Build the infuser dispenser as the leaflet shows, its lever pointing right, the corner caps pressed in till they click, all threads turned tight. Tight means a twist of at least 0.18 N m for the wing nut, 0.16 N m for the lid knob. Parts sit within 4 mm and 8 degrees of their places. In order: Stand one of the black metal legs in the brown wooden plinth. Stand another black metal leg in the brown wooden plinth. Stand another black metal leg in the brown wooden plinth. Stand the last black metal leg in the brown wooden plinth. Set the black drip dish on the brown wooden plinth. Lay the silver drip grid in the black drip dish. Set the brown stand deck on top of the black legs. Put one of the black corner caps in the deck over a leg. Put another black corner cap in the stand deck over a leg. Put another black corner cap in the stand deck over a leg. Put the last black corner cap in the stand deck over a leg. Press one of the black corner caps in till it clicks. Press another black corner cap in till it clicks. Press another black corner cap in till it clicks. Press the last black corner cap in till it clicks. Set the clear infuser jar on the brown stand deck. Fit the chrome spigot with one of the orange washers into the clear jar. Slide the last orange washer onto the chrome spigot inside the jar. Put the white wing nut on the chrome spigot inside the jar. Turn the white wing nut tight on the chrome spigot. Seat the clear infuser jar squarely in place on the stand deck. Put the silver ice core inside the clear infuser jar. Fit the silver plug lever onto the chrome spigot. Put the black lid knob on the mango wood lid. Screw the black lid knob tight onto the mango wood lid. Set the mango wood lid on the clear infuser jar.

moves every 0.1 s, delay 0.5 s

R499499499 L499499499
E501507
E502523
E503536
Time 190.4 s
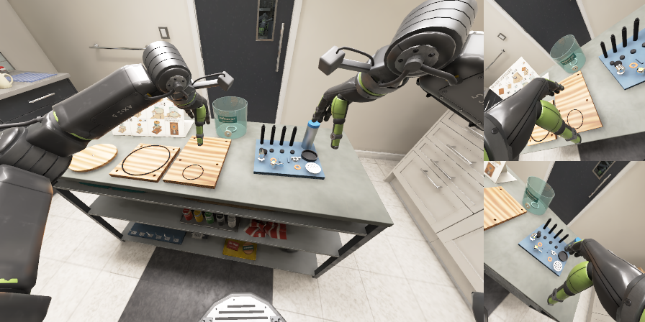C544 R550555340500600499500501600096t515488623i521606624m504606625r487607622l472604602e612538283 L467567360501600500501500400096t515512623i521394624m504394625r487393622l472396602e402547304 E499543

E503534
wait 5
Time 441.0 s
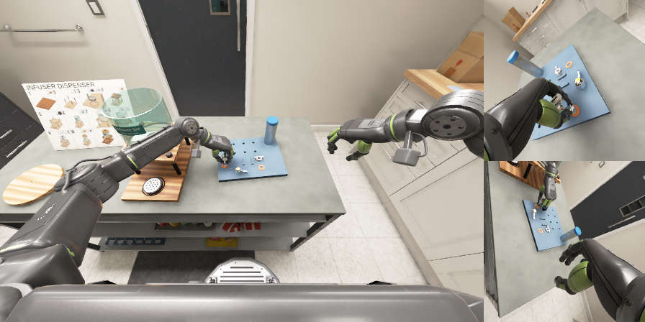C552 R570589330512598512430500571032t515523624i523570625m506571625r490540566l479539560e628547250 L478636363502600502403502477009t515464624i524439625m506441625r490458557l478458551e405584301 E500552

L495513497t502479492m499509497
Lt502483493i498508497m499508497
L495514497499499502500t501485495i499507498m500506498
Lt501486495
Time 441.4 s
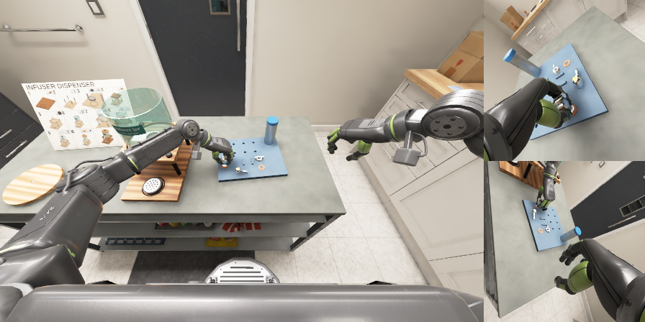C552 R570589330513598512430500571032t515523624i523570625m506571625r490540566l479539560e628547249 L477638362501600502403502478008t515464624i524440625m506443624r490457556l478458551e405585300 E500552

Lt502485495
R498499502t500499500i500501500m501501500 L495513497
R494496507500503500500 L496509497e500499501
R490492515500506501500 L496505497e499497502
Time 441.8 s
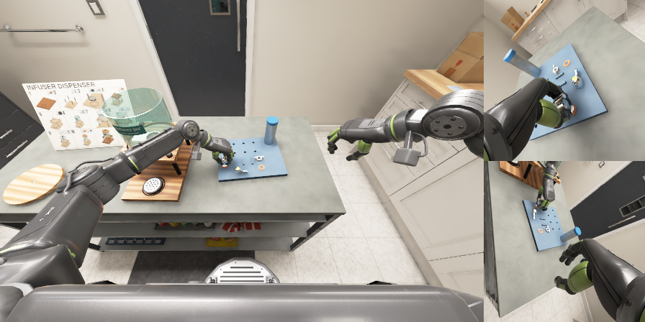C552 R570589330512598513430500571032t515523624i523570625m506571625r490540566l479539559e628547250 L477638362502600502403502477008t515464624i524440625m506443624r490457556l478458551e405585301 E500552

R484487523499509502500 L497498498
R480484528499511502500 L498490498
R479482529499511502500 L499482498t501487496i498507498m500506498
R479482529500512503500 L500475498t500489496i499506498m500505498
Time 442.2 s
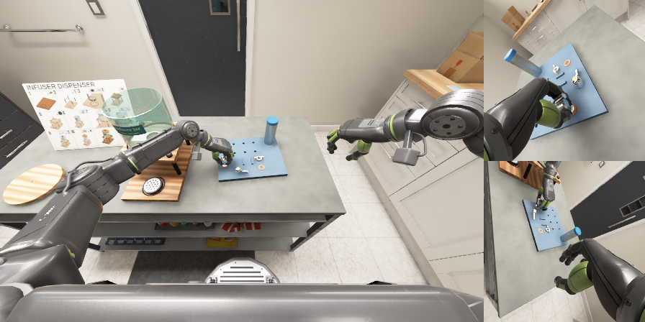C552 R569589331513598512431500572033t515523624i523571625m507571625r490540566l479539560e628547251 L477638362501600502403502477008t515464624i524440625m506443624r490457556l478458551e404585301 E500552

R480482528500512503500 L505470493502501500500t500490497i499505498
R480482529500512502500 L510465487505502501500t500492498i499504499m500504499
R480483530499512502500e477483534 L518464478509504501500t500493498i499503499m500503499
R479483531499512502500 L525465470511506501500
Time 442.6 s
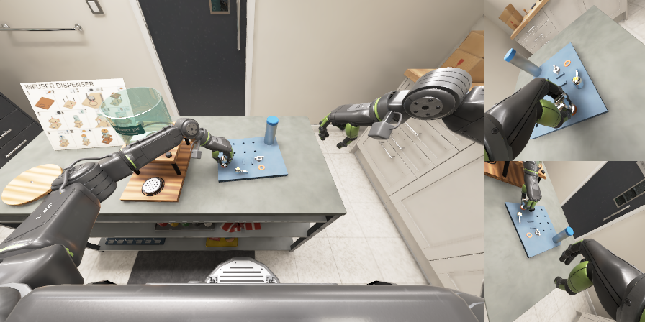C552 R562583342511599509442499582034t515523624i523571625m507572625r490540566l479539560e624542264 L477634361500600501403500477008t516464624i524440625m506442625r490457556l478458551e404582300 E500552

R479483530500512502500 L527466466513506501500t500494498i500502499
R479483529500512502500 L528466465513506501500t500496499i500501500m500502499r500500501
R480483529500511502500 L528465466513506501500r500501502l501501501
R480483530500511503500 L528465466513506501500l501501502e510486511
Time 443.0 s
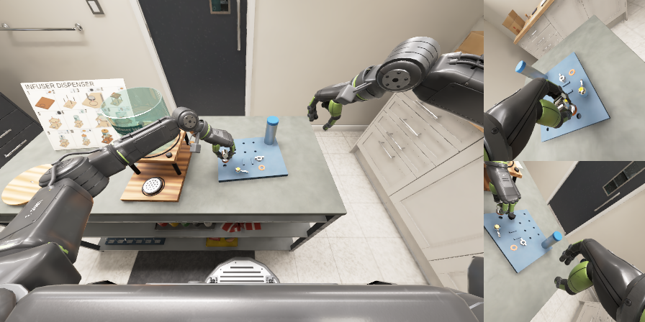C552 R554576355508599505458499591034t515523624i523571625m507572625r490540566l479539560e616536279 L482621356499600509402501480008t516465624i524440625m507442625r490457556l478458551e401577301 E500552

R480483530500512503500 L528465466513506501500t499496499
R480483529500512502500e464487523 L527466467513506502500t499497499r500500501
R479483529500512502500e462488521 L528466467514506502500m500502499r500500502l500500501
R481484528500511502500e460491521 L526467468513505501500t499498499i499500499m500501499r500501502l500501502
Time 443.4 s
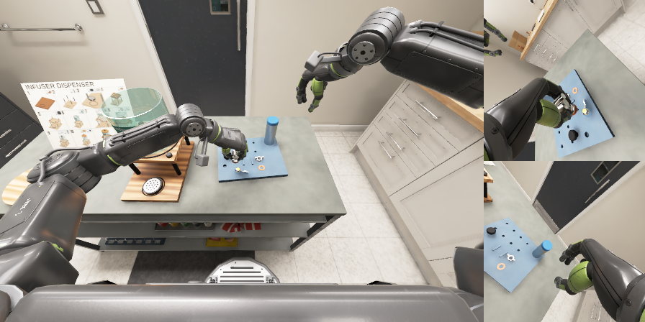C552 R546569368506600503474499597034t515523624i523571625m507572625r490540566l479539559e605531291 L494607343499596528401502489009t516465624i524440625m507442625r490457557l478459552e401573302 E500552

R484486524500510502500e465495516 L522473472511505500500r500501502
R488489518500507502500e471495512 L517479479508504501500t500496499
R493494508500504501500e483498507 L509489489504502501500t500492498i500503500m499504499
L503495496t501487496i499506499m499506498r500499498l501499499
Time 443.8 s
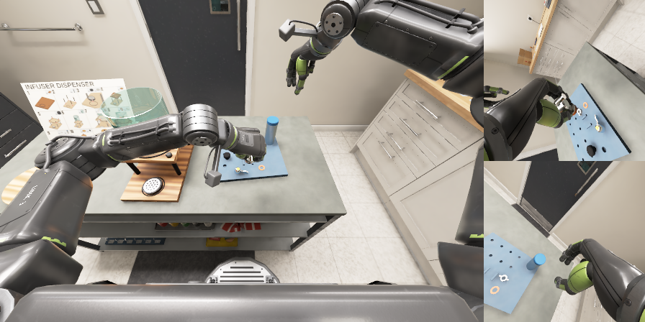C552 R537562382502600501492499600034t515523624i523571625m507572625r490540566l479539559e590526301 L506592329500588547400501498010t516466624i524440625m507442625r490458559l479459553e409566308 E500552

R500499499 Lt501484494i499509497m499508496l501499498
L499499499t501486495i499507498m500507497r500499497
Lt500488496i499506498m500506498r500499497l500499498
Lt500489496m500505498
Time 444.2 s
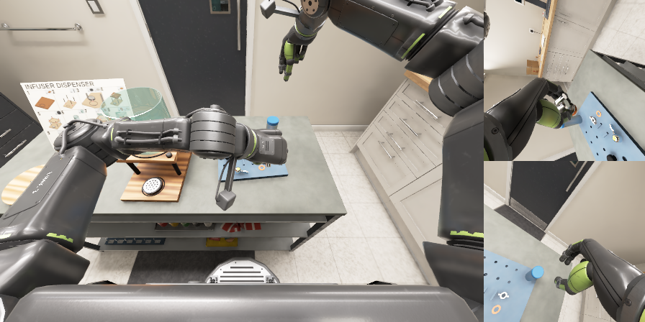C552 R532558390500600500503500600034t515523624i523571625m507572625r490540566l479539560e578524306 L513583321502582557400500503010t515465624i523439625m506442625r490459561l478460555e418561312 E500552

Lt500490497l500499498
Lt500492498i499504499m500504499r500499499 B500502500
Lt500493498m500503499 B500507500
Lt500493498 B500514500
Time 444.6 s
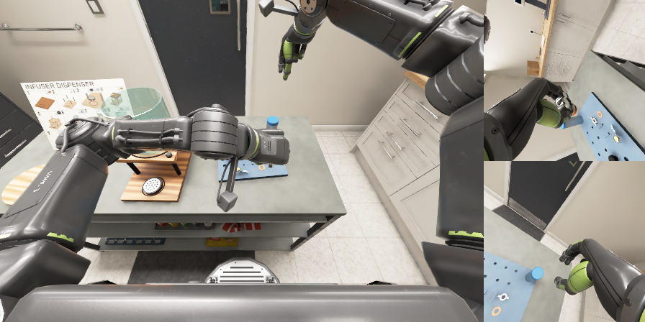C552 R532558390500600500503500600034t515523624i523571625m507572625r490540566l479539560e578524306 L513582321502582557400500503007t516464624i524440625m506443624r490458558l479459553e417561313 E500552

Lt500495498i500502499m500502499r499500500 B500522500
Lt500497499i500502500m500501499r500501501l500501501 B500530500
Li500501500r500502502l500501502 B500537500
Lt499495499i500502499m500502499r500501503l501501503 B500543500
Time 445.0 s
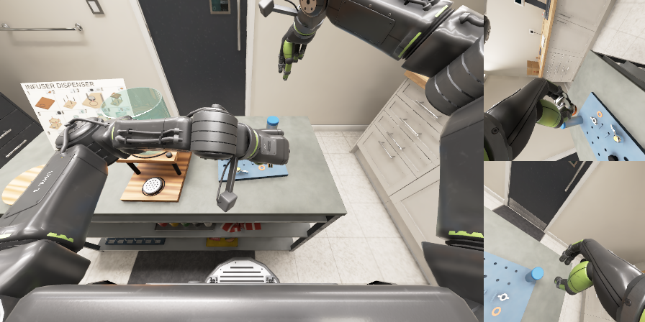C552 R532558390500600500503500600034t515523624i523571625m507572625r490540566l479539560e578524306 L513582321501582557400499503008t515465624i523440625m506443625r490457556l478458551e417561312 E500552

Li499503499r500500502l501500502 B500549500
B500553500
Lt500495498r500500499 B500557500
Ll500500499 B500561501
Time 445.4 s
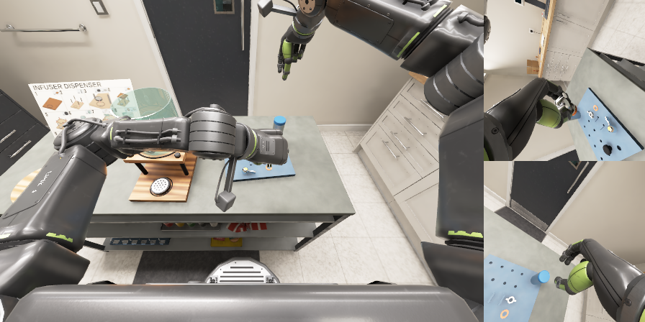C552 R531558390500600500503500600034t515523624i523571625m507572625r490540566l479539560e577524306 L512582321502582557400500503009t515465624i524439626m506442625r490458557l478459552e416561312 E500552

Lt500496499 B500564501
Lt500495499 B500566500
Lt500492498i500504499m500504499 B500567500
Lr500499499l500499499 B500568500
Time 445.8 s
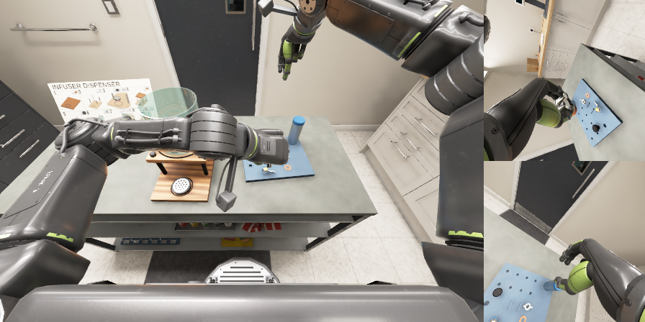C552 R532558390500600500503500600034t515523624i523571625m507572625r490540566l479539560e581524306 L513582321502582557400500503009t515465624i524440625m506442625r490458559l479459554e420561312 E500552

Lt500493498i500503499m500503499r500499498 B501566501
Lt500495499m500502499r500500499 B501564500
Lt500497499i499501500r500501501l501501501 B500561500
Lm500501499r500501502l501501502 B500559500
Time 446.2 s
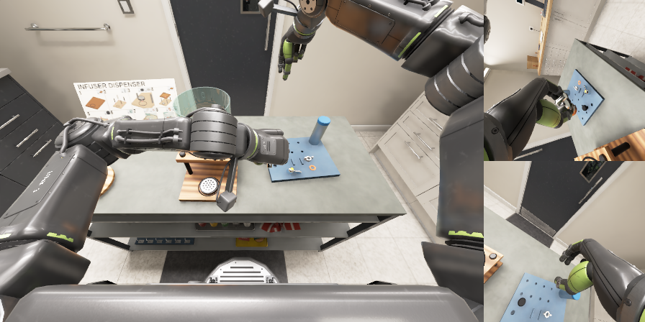C552 R532558390500600500503500600034t515523624i523571625m507572625r490540566l479539560e578524306 L513582321502582557400500503009t515465624i524440625m506443625r490458558l478459553e417561312 E500552

Lr500501502 B500555500
Lt500498500r500500502l500501502 B500549500
Lt500497499m500501500r500500502 B500543501
Lt500496499i500502499 B500538501
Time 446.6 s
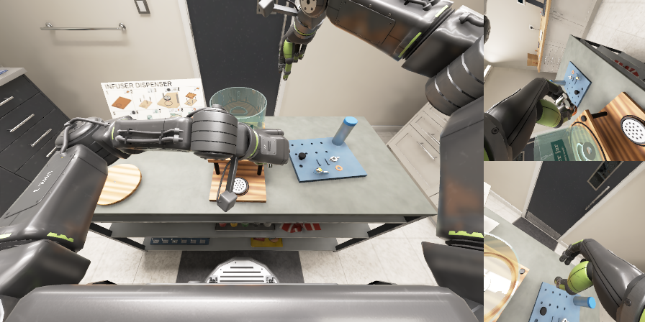C552 R532558390500600500503500600034t515523624i523571625m507572625r490540566l479539560e579524306 L514582321502582557400500503009t515465624i524440625m506443625r490458557l478459552e418561312 E500552

Lt500497499 B500531500
Li500501499 B500524499
Ll501500501 B500516500
Lt500496499i500502500m500502499 B500508500
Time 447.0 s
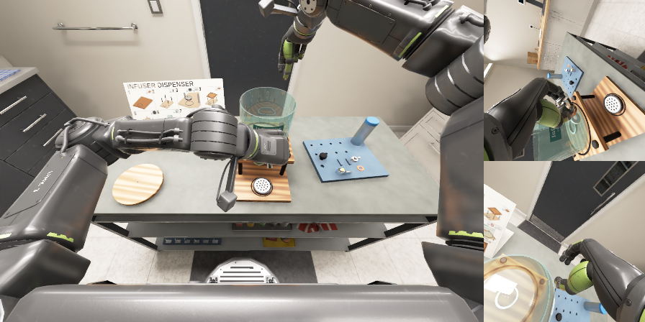C552 R532558390500600500503500600034t515523624i523571625m507572625r490540566l479539560e579524306 L514582321502582557400500503010t515466624i524439626m506443624r490458560l478460555e419561313 E500552

Lt500495499l500499500
Lt501494498i499503499r500500499l500499499
Lt500495499r500500498l500499498
Lt500497499i499502499l500500499
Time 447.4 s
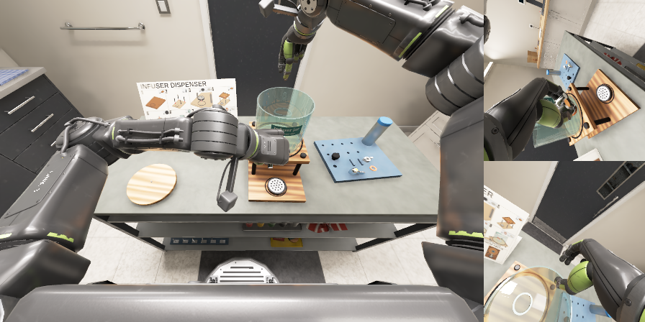C552 R533558390500600500503500600034t515523624i523571625m507572625r490540566l479539560e580524306 L514582321502582557400500503010t515465624i524439625m506442625r490458561l479460555e419561313 E500552

hold
Lt500496499
hold
Lt500494498m500502499
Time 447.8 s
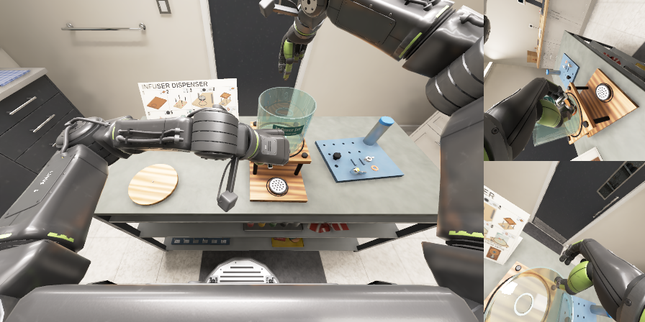C552 R532558390500600500503500600034t515523624i523571625m507572625r490540566l479539560e578524306 L513582321502582557400500503009t515465624i524439625m506443625r490458560l479459554e417561312 E500552

Ll500500499
hold
R500501499 L501502500503500500500i500504499m500503499r499500499
R501506499 L505507501509501500500t500493498r499499498l501499499
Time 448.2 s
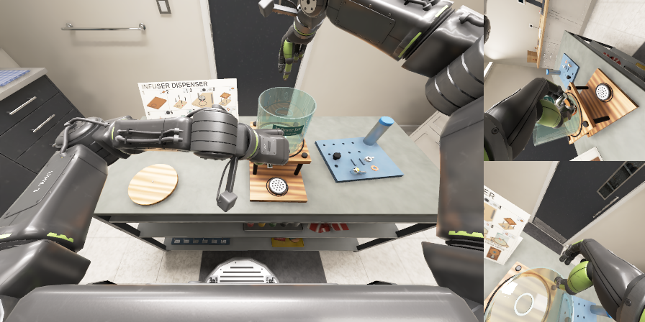C552 R532558390500600500503500600034t515523624i523571625m507572625r490540566l479539560e579524306 L513582321502582557400500503009t515465624i524439625m506443625r490458559l478460554e418561312 E500552

R503512500 L510513503516501500500t501492498i499505499m500504499
R504516501500501500500 L514518505522501499500i499504499r500499498l500499498
R504518500 L516521506525502499500t500493498
R502517499 L516522507526502499500t500494498i499503499m500502498
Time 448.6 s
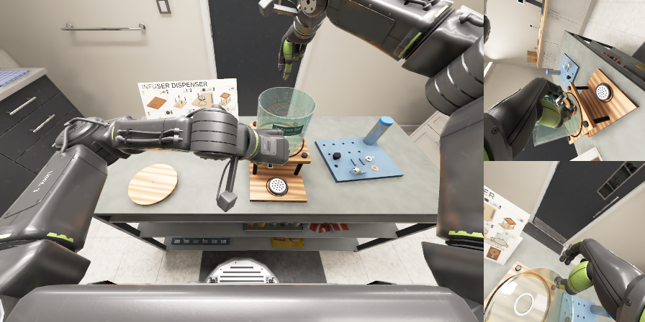C552 R532558390500600500503500600034t515523624i523571625m507572625r490540566l479539560e578524306 L514583321502581558400500503009t515465624i524439625m506443624r490458559l478460553e418561312 E500552

R500515499 L516522507527502499500t500496499i500502500m500502499l501500501
R499515499 L515522508527502499500t500497499m500501499r500500502l501501502
R499515499 L515522509527502499500i500502499r500501502e511524493
R499515499 L515522509527502499500m500501500r500501502l500501502e512521493
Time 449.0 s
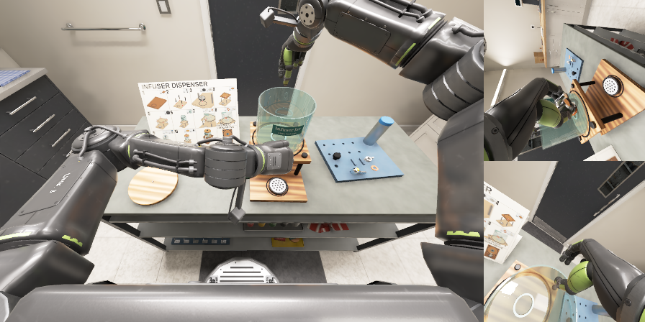C552 R534565391500600500504500600034t515523624i523571625m507572625r490540566l479539560e580527306 L519590325503561579400499505008t516465624i524440625m506443625r490457557l478458551e422569312 E500552

R499513499 L514519508524502499500t500498499i499501499r500501502l500501502
R499510498 L511516506520501500500t500495499i499502500
R499506498 L507510504513501500500t500492498i499504499m500503499l501500500
L503503500506501500500t501488497i499506499m499505498r500499498l501499498
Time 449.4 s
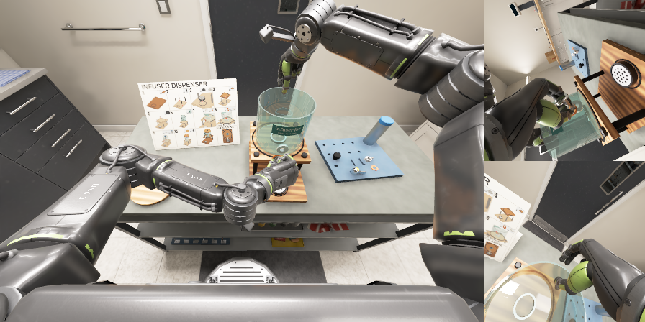C552 R534572391500600500504500600034t515523624i523571625m507572625r490540566l479539560e582531307 L526599329506526596400498507009t516465624i524440626m506443624r490458558l479459553e428581310 E500552

Lt500491497i499505498m499504498
Lt500494498i499503499m500503499r500499497l500499498
Lt500496499m500501499
Lt500497500i500502500r500500501l500500501
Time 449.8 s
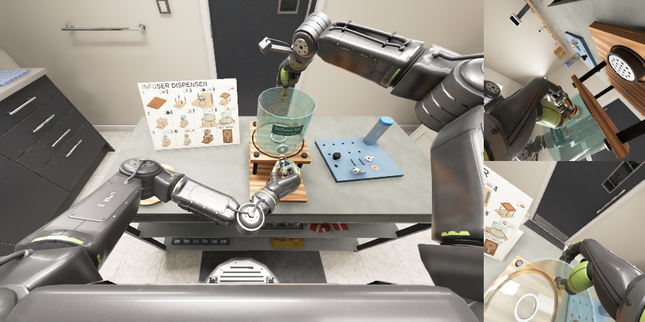C552 R534577391500600500504500600034t515523624i523571625m507572625r490540566l479539560e582533307 L531605332508498600400496507009t516465624i524439626m506443625r490459560l478460554e432588307 E500552

L499498500t500498500i500501500m500500499r500501502
L499498501500499501500t500498499m501500500r500501503l501501503
R499499498 L499497503500498503500t500499499r500501503
R500499497 L499496504500497505500l500501502
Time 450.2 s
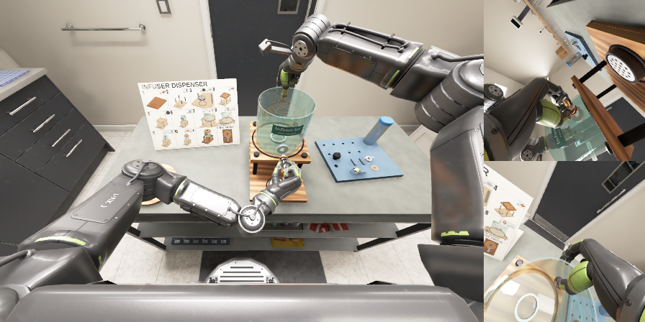C552 R534577391500600500504500600034t515523624i523571625m507572625r490540566l479539560e582533307 L532605332508496600400496508008t515465624i524439625m506444625r490458557l478459552e432588307 E500552

R500499497 L499495505500497506500r500501502l500501502
R500499497500501500500 L500496505499497505500t500496499i499503499m499501500r500500501
R500499497 L500496505499498503500t500493498m499502499r500500499l501500500
R500499497 L499497505i499504499r500499498l501499498
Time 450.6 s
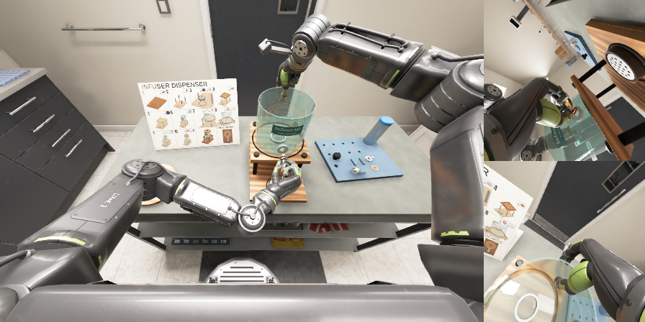C552 R534577391500600500504500600034t515523624i523571625m507572625r490540566l479539560e582533307 L531605333507497600400494506010t515465624i524439626m507443624r490459560l479460555e433588307 E500552

R499499497 L499498505t501493498m500502499r500500497
R499499497 L499499506t501493498i499505498m500502499r500500497l500499498
R499499497500501500500 L499499505r500499497l500500498
R500499497 L498499504l500500498
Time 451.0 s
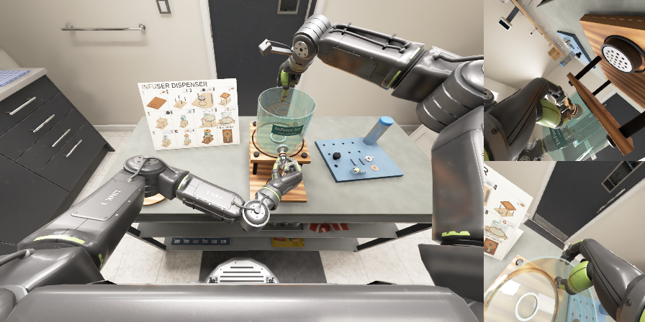C552 R534578390500600500505500600034t515523624i523571625m507572625r490540566l479539560e583533307 L531603336503498600401487502009t515465624i524439626m506443625r490459562l479461556e435585308 E500552

L498499503t501491497i499506498m500503499r499499498l500499498
Lt501488497i499507498m500504499r499499498
L499499500t501488496
Li499508498m500505498
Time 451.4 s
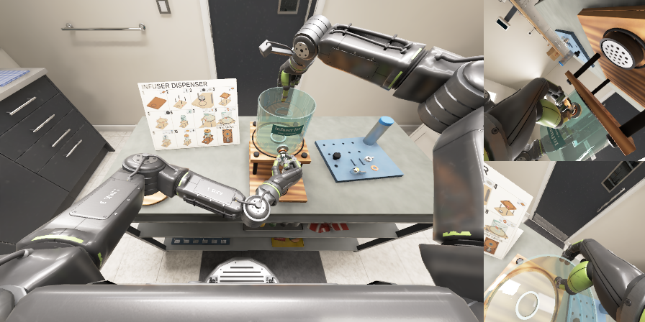C552 R534578389500600500505500600034t515523624i523571625m507572625r490540566l479539560e584533306 L532603339503498600401487502008t515465624i524439625m506443624r490459558l479460553e434585309 E500552

Lt501491497i499506498m500504498
Lt500494498i499504499m500502499
Lt500496499m500501500
Lt500498499i500503499r500500501l500500501
